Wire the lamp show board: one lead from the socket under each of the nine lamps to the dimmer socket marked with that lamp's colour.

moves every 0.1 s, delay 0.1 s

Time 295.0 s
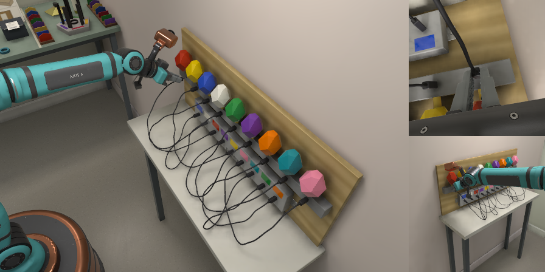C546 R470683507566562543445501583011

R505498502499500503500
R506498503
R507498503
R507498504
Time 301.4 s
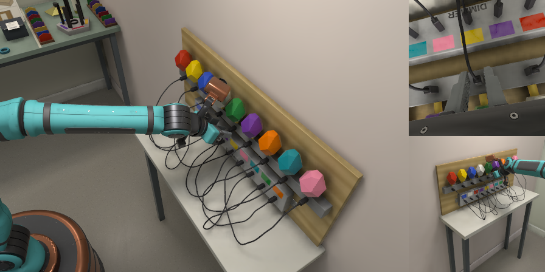C546 R515685437565562543445500583022

hold
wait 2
R500499500
R502499501
R504499503
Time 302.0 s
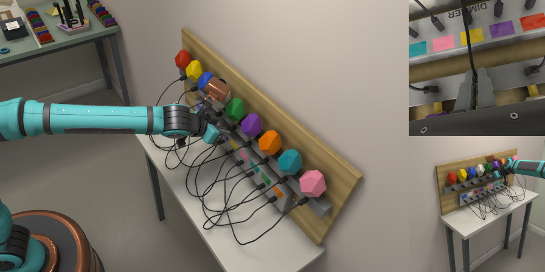C546 R515685437566562543445501583005

R507500505501500499500
R509501506
R511502507
R512502508501501498500
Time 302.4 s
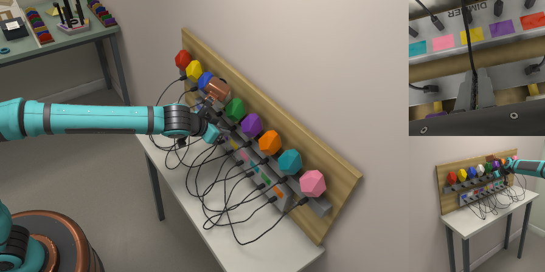C546 R515685437566562544444500583005

R513503508
R513503509
R514504509501500498500
R514507509
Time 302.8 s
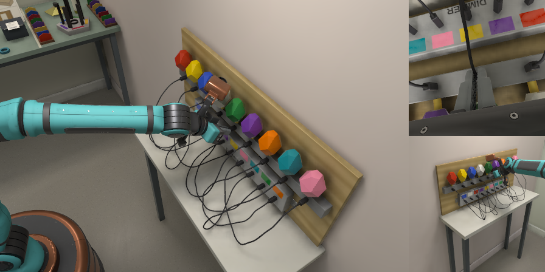C546 R516684438566561544445500584005

hold
hold
R507506505500500500500
R500505501500500501500
R499504500
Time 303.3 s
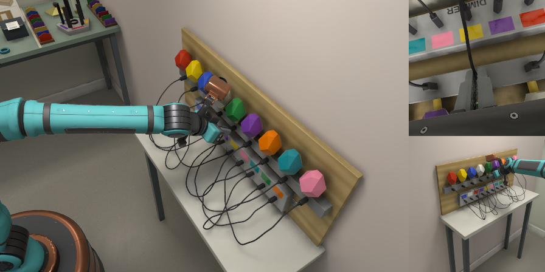C546 R516684438566561544445500583005

R499504500499500501517
R500503501
hold
hold
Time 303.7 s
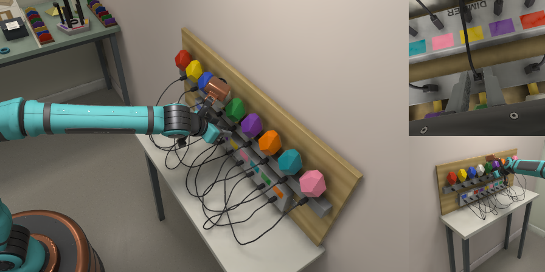C546 R516685438566561544445500583022

R496496499
R494494497
R490492494
R482484489
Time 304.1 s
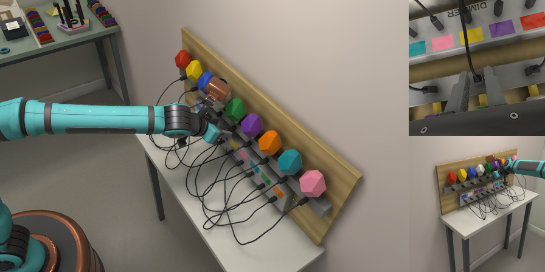C546 R515685438566562543445500583022

R474476484500500501500
R465472478499500502500
R459473473498500503500
R454477471497500505500
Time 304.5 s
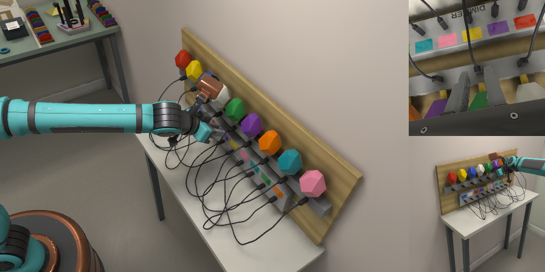C546 R508679433565562543444500583022

R453480471496500507500
R461485476496501507500
R473489482496501506500
R485494490
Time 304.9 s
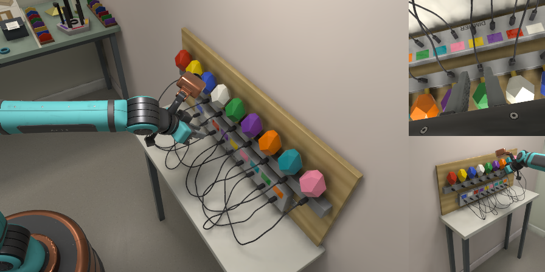C546 R494672424562567541445500583022

hold
hold
hold
hold
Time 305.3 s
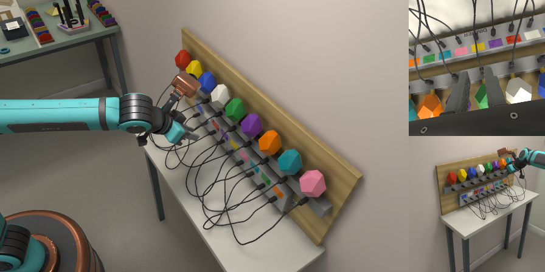C546 R489671420559571539445500584022

hold
hold
hold
hold
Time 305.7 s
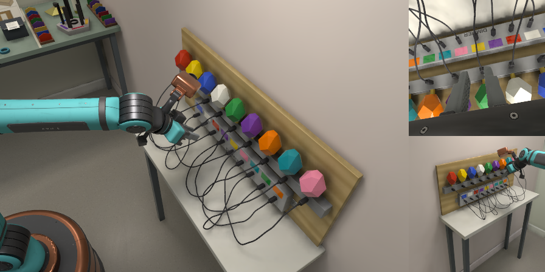C546 R489670420559571539445500584022

hold
hold
hold
hold
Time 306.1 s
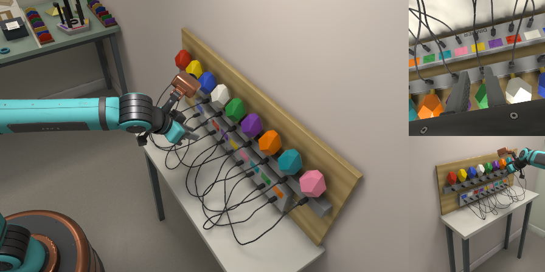C546 R489670420559571539445500584022

done
